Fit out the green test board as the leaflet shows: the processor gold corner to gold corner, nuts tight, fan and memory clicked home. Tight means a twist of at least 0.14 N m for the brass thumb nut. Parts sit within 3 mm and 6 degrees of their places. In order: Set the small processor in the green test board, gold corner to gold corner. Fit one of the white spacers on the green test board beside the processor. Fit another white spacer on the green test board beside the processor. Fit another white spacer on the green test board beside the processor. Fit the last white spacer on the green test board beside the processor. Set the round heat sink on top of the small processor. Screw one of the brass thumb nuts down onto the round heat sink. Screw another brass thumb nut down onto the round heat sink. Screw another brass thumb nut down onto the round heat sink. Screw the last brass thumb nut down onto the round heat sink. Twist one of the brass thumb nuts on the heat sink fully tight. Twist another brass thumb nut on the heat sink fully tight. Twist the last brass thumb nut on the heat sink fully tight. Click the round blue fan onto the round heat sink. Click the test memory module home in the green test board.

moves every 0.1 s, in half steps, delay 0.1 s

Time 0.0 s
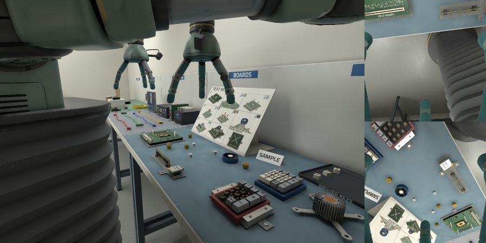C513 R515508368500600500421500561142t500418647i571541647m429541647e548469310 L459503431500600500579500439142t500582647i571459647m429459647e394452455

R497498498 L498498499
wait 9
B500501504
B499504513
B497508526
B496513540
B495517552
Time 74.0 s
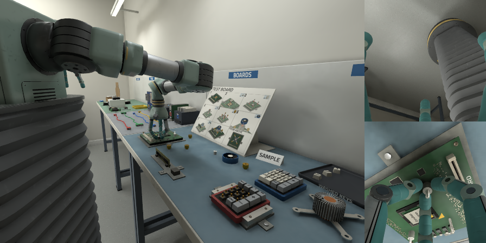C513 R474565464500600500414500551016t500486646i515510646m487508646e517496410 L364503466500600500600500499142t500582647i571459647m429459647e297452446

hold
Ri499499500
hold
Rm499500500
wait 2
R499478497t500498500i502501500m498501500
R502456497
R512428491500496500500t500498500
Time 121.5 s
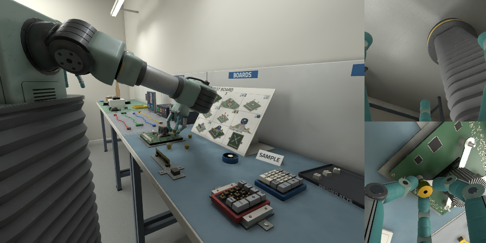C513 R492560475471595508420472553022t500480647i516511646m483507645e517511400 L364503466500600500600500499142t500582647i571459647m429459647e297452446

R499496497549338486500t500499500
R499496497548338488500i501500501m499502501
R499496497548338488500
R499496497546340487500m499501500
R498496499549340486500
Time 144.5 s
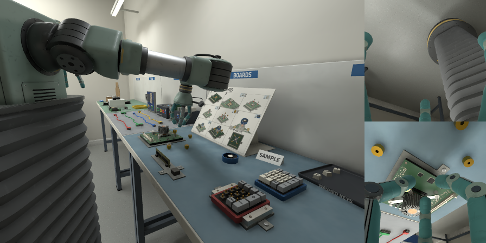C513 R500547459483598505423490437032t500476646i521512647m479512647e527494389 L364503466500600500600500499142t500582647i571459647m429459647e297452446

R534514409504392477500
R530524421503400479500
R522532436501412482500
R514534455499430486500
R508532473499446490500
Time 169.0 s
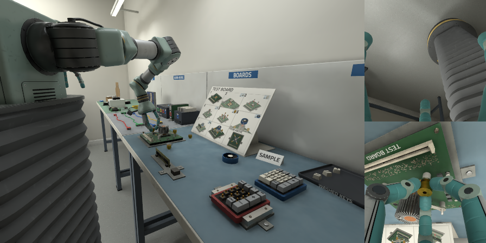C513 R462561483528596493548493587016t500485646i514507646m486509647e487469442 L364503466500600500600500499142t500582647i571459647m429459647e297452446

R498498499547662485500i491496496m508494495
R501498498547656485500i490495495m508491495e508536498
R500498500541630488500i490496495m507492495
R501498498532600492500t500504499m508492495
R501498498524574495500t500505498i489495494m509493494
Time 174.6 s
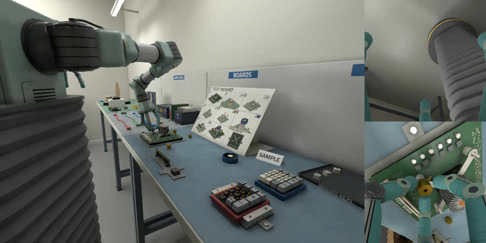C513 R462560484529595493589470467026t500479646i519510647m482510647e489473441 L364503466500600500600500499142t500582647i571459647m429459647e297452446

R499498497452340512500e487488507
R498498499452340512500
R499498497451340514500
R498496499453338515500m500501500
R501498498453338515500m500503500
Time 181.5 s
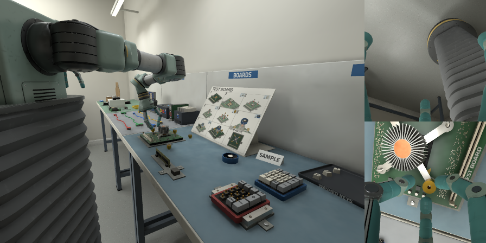C513 R463556484527596492406525477031t500476647i520512646m480513646e494485438 L364503466500600500600500499142t500582647i571459647m429459647e297452446

R576450492483422518500
R590464491482406520500
R595478489484400521500
R600488489484396521500
R600492489487396520500
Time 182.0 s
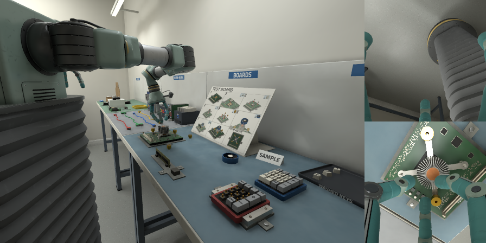C513 R476548483521598494424512436031t500476646i520512646m480512646e504478429 L364503466500600500600500499142t500582647i571459647m429459647e297452446

R599494491489394519500
R597496490491394520500
R597500490492394518500
R598506488495394518500
R595512489497394517500
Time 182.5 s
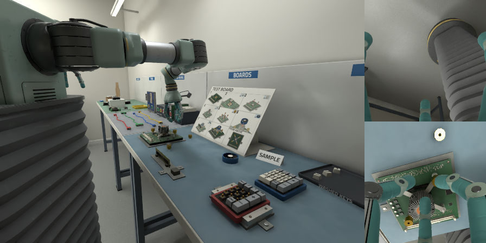C513 R495548482510599497481499402031t500476646i520512646m480512646e513476418 L364503466500600500600500499142t500582647i571459647m429459647e297452446

R584522489498402515500
R568530492500412512500
R547534494501430510500
R528534495503444506500
R514528496502460505500
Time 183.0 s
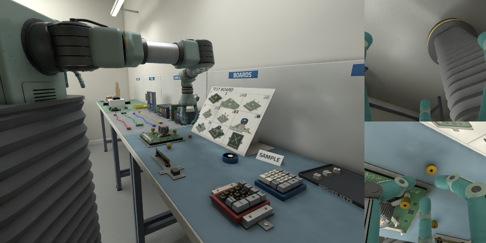C513 R511552481502600499541498409031t500476646i520512646m480512646e518477413 L364503466500600500600500499142t500582647i571459647m429459647e297452446

R506518497503472504500
R501510498
hold
hold
hold
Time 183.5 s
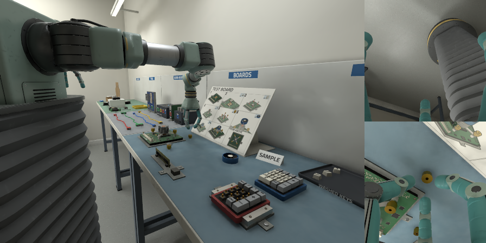C513 R513557481499600500558501418031t500476646i520512646m480512646e518480412 L364503466500600500600500499142t500582647i571459647m429459647e297452446

hold
R498506492
R495518488499500497500
R494536485499502497500
R495550488
R496552491499502497500
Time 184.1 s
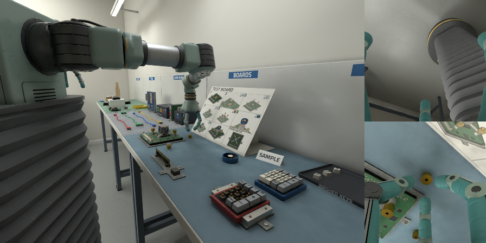C513 R512560480500600500558500418031t500476646i520512646m480512646e518481412 L364503466500600500600500499142t500582647i571459647m429459647e297452446

R497546494
R497532496
R497520496
hold
R498502499
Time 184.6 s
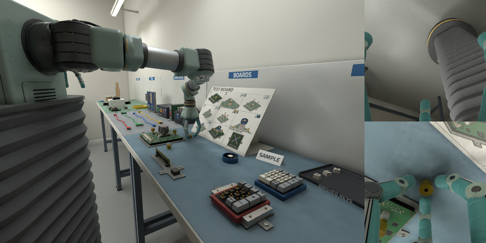C513 R512568479501600500557499418031t500476646i520512646m480512646e517485412 L364503466500600500600500499142t500582647i571459647m429459647e297452446

hold
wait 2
Rt500504500i497498500m503498500
R497496496t500505500i496498500m504498500
Ri496498500
Rt500505500i496498500m504498500
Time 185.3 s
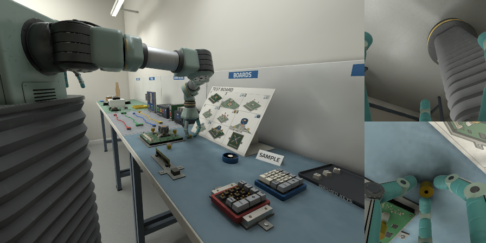C513 R512569479501600500557499418026t500479646i518511646m481511646e517485413 L364503466500600500600500499142t500582647i571459647m429459647e297452446

Rt500505500i496498500m504498500
Rt500505500i496498500m504498500
Rt500505500i498499500m502499500
Rt500502499i497498498m503498498
Rt500506497i491495495m509495495
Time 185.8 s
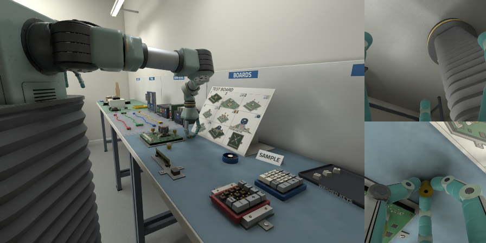C513 R512569479501600500557499418017t500485647i515509647m485509647e517485413 L364503466500600500600500499142t500582647i571459647m429459647e297452446

Rt500509494i486492492m514492492
Rt500510495
hold
hold
R497482498
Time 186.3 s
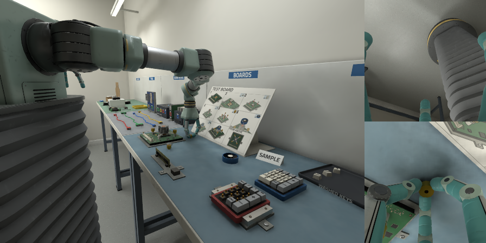C513 R512569479501600500557499418015t500486646i514508646m486508646e517485413 L364503466500600500600500499142t500582647i571459647m429459647e297452446

R497468498500498500500
R497446498500486500500
R493428501500470500500
R480414507500446500500
R464406515500422500500
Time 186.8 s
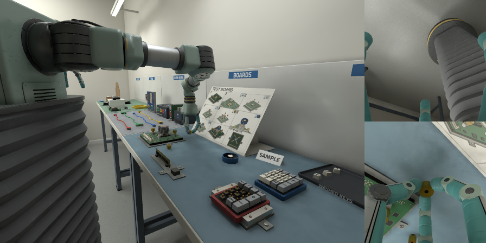C513 R512561479501600500564499423015t500486646i514508646m486508646e518482412 L364503466500600500600500499142t500582647i571459647m429459647e297452446

R442414525500406500500
R424430533501396498500
R409454541501394498500
R402474544501392498500
R399490547500394500500
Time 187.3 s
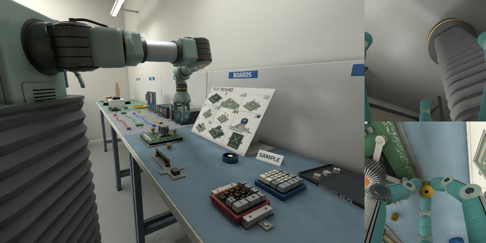C513 R500548485501600501596499474015t500486646i514508646m486508646e516475416 L364503466500600500600500499142t500582647i571459647m429459647e297452446

R401502546500396500500m512494494
R414514539500408500500
R429522529500422500500
R451526518500442500500
R469524510502458501500
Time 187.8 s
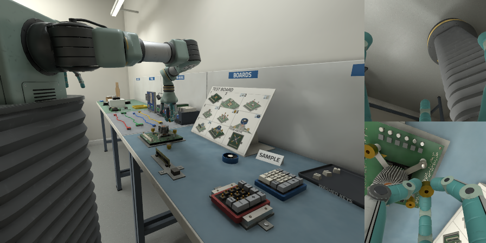C513 R484550493501600501594499535015t500486646i514508646m487508646e507474426 L364503466500600500600500499142t500582647i571459647m429459647e297452446

R485518503500474500500
R493512501500484500500
hold
Ri486492492
hold
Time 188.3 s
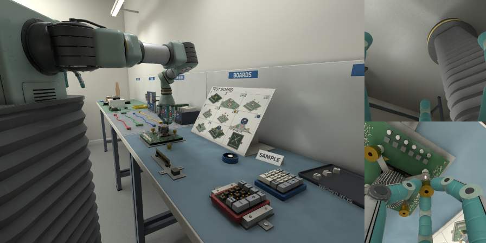C513 R481554494501600501587499549015t500486646i514508646m487508646e504476429 L364503466500600500600500499142t500582647i571459647m429459647e297452446

hold
hold
R498500495
R498502495
R498508495
R499510497
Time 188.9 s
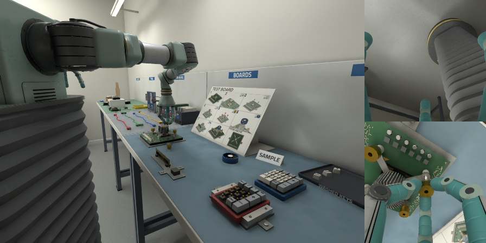C513 R481554494500600501587499549015t500486646i514508646m486508646e504476429 L364503466500600500600500499142t500582647i571459647m429459647e297452446

R499512497
R499512497
R497512496
R497512496
R497512498
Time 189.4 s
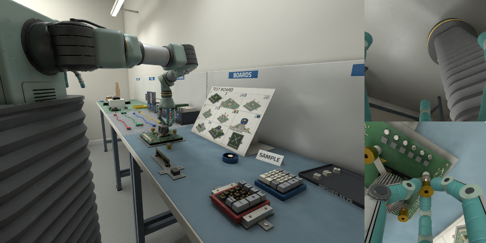C513 R481557494500600501587499549015t500486646i514508646m486508646e504478429 L364503466500600500600500499142t500582647i571459647m429459647e297452446

R497512498
R498510499
Rm512495494
R499502497
R497500496
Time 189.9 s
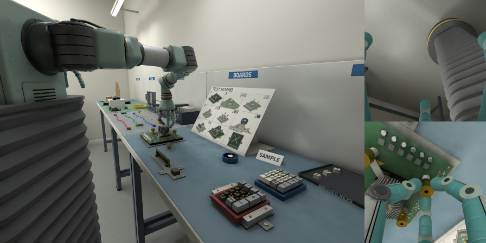C513 R481560494500600501587499549015t500486646i514508646m487508646e504479430 L364503466500600500600500499142t500582647i571459647m429459647e297452446

hold
hold
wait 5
R498498499489500503500t501508496i487493493
R500498500478500506500t501507496i487494493
R499498502470500509500m510495495
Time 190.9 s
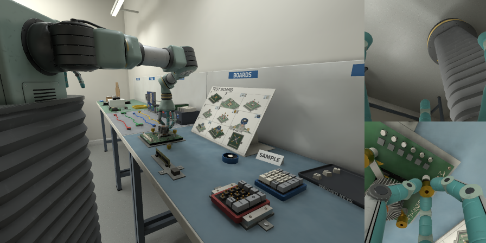C513 R481560494500600500587500549015t500486646i514508646m487508646e504479430 L364503466500600500600500499142t500582647i571459647m429459647e297452446

R501498503465500510500i488494494
R501498503465500510500m510496495
R501498503465500510500t501507497
R500498500476500507500
R498498499
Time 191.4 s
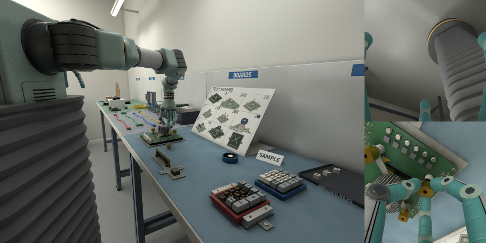C513 R482560494494598479587515548015t500485646i514508645m486508646e492481439 L364503466500600500600500499142t500582647i571459647m429459647e297452446

hold
R497498496497500501500i490496496m510497496
hold
Rt500506497i493498498m506498497
hold
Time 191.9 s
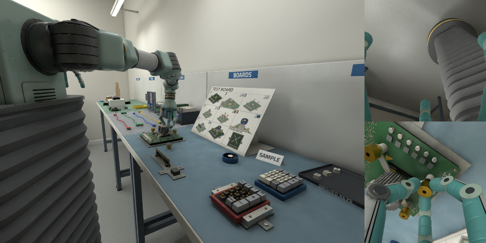C513 R482560494492596473586520547015t500484647i513507645m486508646e487483442 L364503466500600500600500499142t500582647i571459647m429459647e297452446

R498498495499508497500t500508496i492497497m509497496
R498498495496544486500i491496497m510496496
R498498495492588473500t501509496m511496495
R498498495488624464500
R498498495487644458500
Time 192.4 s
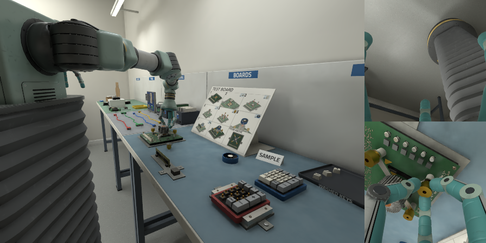C513 R481560494492596473593516532016t500485646i514508645m486508646e487483442 L364503466500600500600500499142t500582647i571459647m429459647e297452446

R498498495488650456500
R498498495487654454500
R498498495487654454500
R498498495487654454500i490496496m511494494
R498498495487654454500
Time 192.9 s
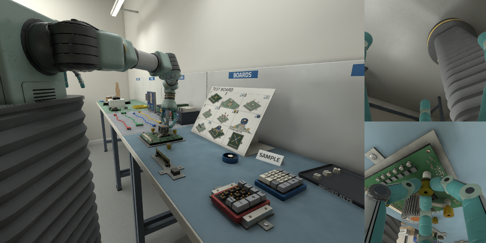C513 R481560495493596472580489441016t500486646i514508646m486509647e487484443 L364503466500600500600500499142t500582647i571459647m429459647e297452446

R499498493487654454500
R499498493487654454500i488496495
R499498493486656456500
R499498493486656456500
R498498492486656456500
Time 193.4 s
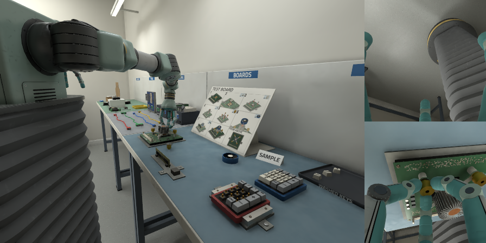C513 R481560495493596472489471405015t500486645i515508647m487509646e487484443 L364503466500600500600500499142t500582647i571459647m429459647e297452446

R498498492487654454500i486496493m509494495
R498498492487654454500
R496498491487654454500
R496498491486654456500
R496498491486654456500
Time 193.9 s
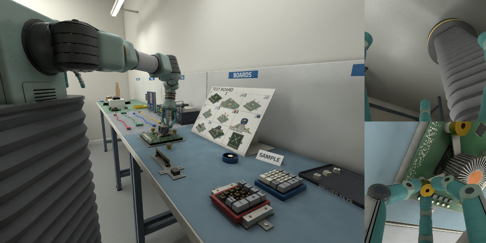C513 R482560495492596472408482464015t500486646i515509647m488508645e487485442 L364503466500600500600500499142t500582647i571459647m429459647e297452446

R496498491486656456500t501507497m507495497
R495498493486656456500
R495498493486656456500
R495498493486654456500
R495498493486654456500
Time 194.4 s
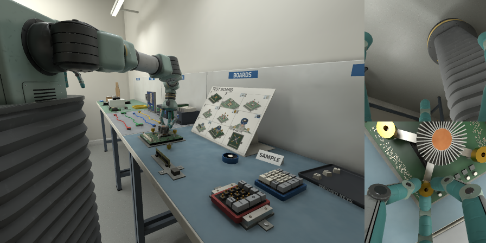C513 R482560495492596472421510560015t500485646i515508646m487507645e488486442 L364503466500600500600500499142t500582647i571459647m429459647e297452446

R494498494486654456500t501508496m507497497
R494498494488646456500
R496498495491610467500t501509496i489496495
hold
R497498496496530491500
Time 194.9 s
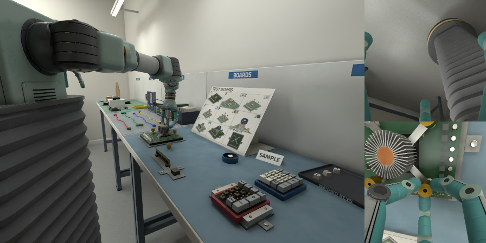C513 R482560494492596473508528596015t500485647i513508645m486507645e489487441 L364503466500600500600500499142t500582647i571459647m429459647e297452446

hold
hold
hold
Rt501507496i493497497m507498497
R496496495501492503500t500502499i497499499m502499499
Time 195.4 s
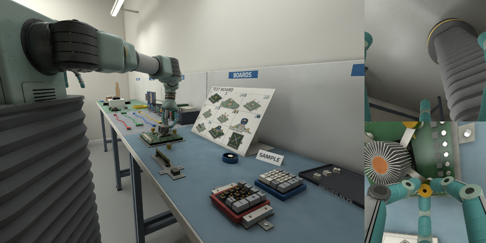C513 R482560494492596472522529593015t500484647i513508645m486507645e488487441 L364503466500600500600500499142t500582647i571459647m429459647e297452446

R496496495504452514500t500499500i501500500m499500500
R496496495508406527500t500498500i502501500m498501500
R497496496511368538500t500497500i503501500m498502500
R497496496514348544500
R497496496513342546500
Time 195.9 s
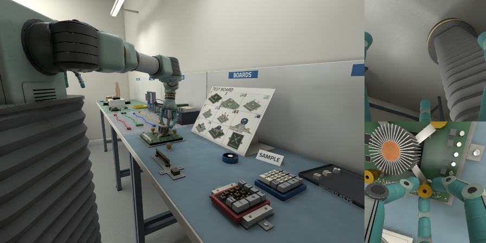C513 R481560494492596472475525593021t500481647i516510645m483508646e488487442 L364503466500600500600500499142t500582647i571459647m429459647e297452446

R497496496514338549500t500498499
R497496496512338548500t500498500i501500501
R497496496514338549500
R497494496515338547500m500501501
R498496495515338547500
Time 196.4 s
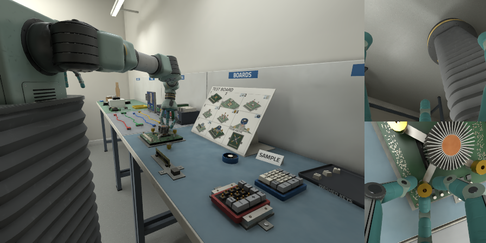C513 R481560494491595471403498523025t500479647i517510646m482509646e487486442 L364503466500600500600500499142t500582647i571459647m429459647e297452446

R498496495515336547500i501500501
R500496496513336546500i501501500m500501500
R498498495513336546500
R497496496514338549500
R497496496514338549500
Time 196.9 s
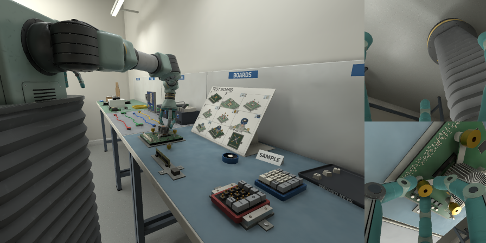C513 R482560494492595471437473427026t500479647i518511646m482511647e487485443 L364503466500600500600500499142t500582647i571459647m429459647e297452446

R497496496514338549500
R497496496515338547500
R497496496515336547500
R498496495515336547500
R498496495513336546500
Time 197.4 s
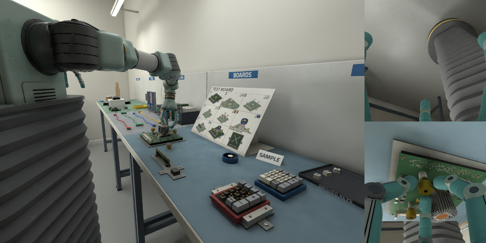C513 R481560494493596472541477412026t500479647i518511646m482511647e487484443 L364503466500600500600500499142t500582647i571459647m429459647e297452446

R498496495512338548500
R498498495512338548500
R497498496514338549500
R497496496514338549500
R497496496515338547500
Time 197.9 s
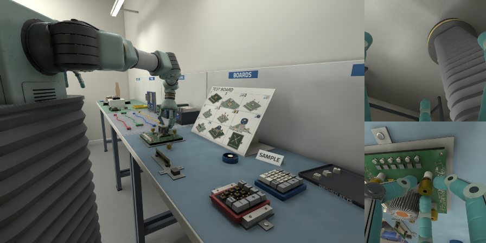C513 R481560494492596472600506494026t500479647i518511646m482511646e487483443 L364503466500600500600500499142t500582647i571459647m429459647e297452446

R497496496514344544500
R497496496511384534500
R498496495504430521500
hold
hold
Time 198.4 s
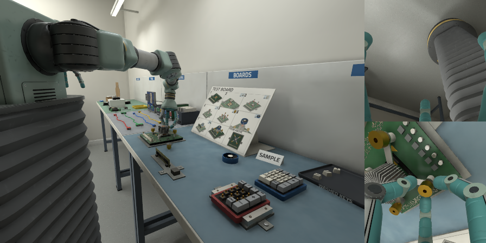C513 R482560494492596472569525567026t500479647i518511646m482511646e487482442 L364503466500600500600500499142t500582647i571459647m429459647e297452446

hold
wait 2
R497498496t500505499i497498500m503498500
Rt500506499i496497500
R498500499t500505500m504497500
R498500499501506498500t500504500i501500500m504497500
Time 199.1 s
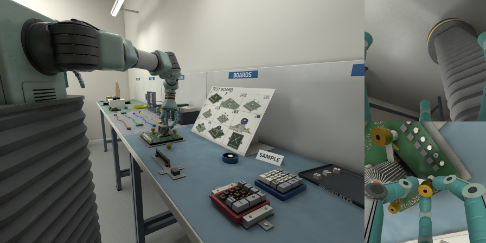C513 R482560494492596472567526569021t500482646i516510647m484509646e487483443 L364503466500600500600500499142t500582647i571459647m429459647e297452446

R499500497498544487500t500499500i499500500m501500500
R497500496494586474500t500503498i495497498m504498498
R497500496491624463500t500507496i490495495m508496495
R497498496489642457500t500507497i493496496m506496496
R497498496488648456500i494497497m506495496
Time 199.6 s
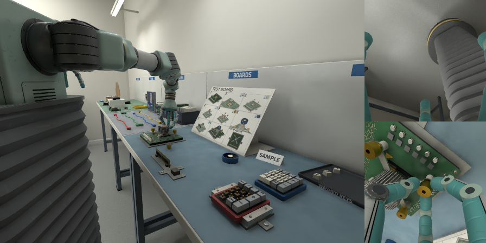C513 R482561495492596472588520543017t500483646i514508646m486509646e487483443 L364503466500600500600500499142t500582647i571459647m429459647e297452446

R497496496489650455500
R497496496487652454500m506494496
R497496496487652454500
R497496496488652456500
R497496496489652455500
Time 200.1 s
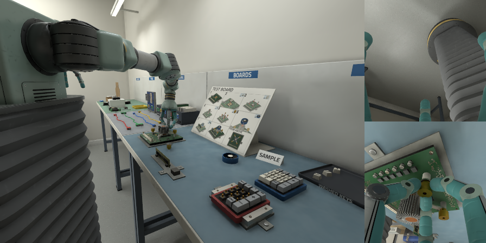C513 R482561495493596472586492450016t500485646i514508646m486510646e486484443 L364503466500600500600500499142t500582647i571459647m429459647e297452446

R498496495489652455500m507492496
R498496495487652454500
R498496495486654456500
R498496495486654456500
R498498495486652456500
